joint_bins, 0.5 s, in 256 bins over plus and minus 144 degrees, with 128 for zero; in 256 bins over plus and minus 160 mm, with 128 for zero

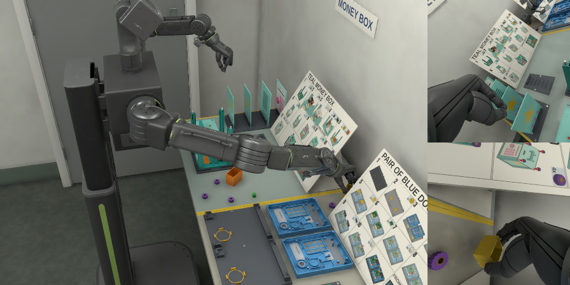R joints 83 33 -114 59 58 -20 3, 723 -265 59, 40 -41 -82, 72 70 0, 37, tips 12 12 104, 20 62 105, 5 62 105, -8 35 48, -18 35 43. L joints 110 92 -99 125 92 -62 5, 426 328 258, 1 0 -100, -88 48 0, 0, tips 11 -33 104, 16 -40 105, 5 -37 59, -8 -34 52, -18 -33 47. Torso joints 727. Base. Camera 39 -1324 1092, 16 80 -58, 98 -21 -2

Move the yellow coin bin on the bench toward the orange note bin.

133 146 130 157 122 116 138 70 128 128 128 128 128 128 128 128 128 128 128 128 128 128 128 128 128 128 128 128 129 128 0 128 128 128 128 128 128 128 128 128 128 128 128 128 128 128 131 128 128 128
